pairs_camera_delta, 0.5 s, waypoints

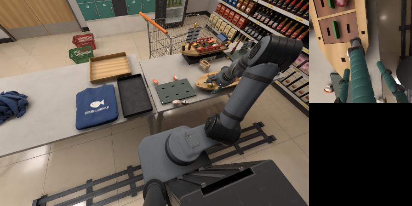R 445 -128 842, 8 15 98, 78 60 -16, 89. Base. Camera 726, 0 -53 -85

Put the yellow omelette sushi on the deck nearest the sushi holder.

position x=-1 y=+12 z=+24 rotation rx=-0.1 ry=+0.3 rz=+0.4
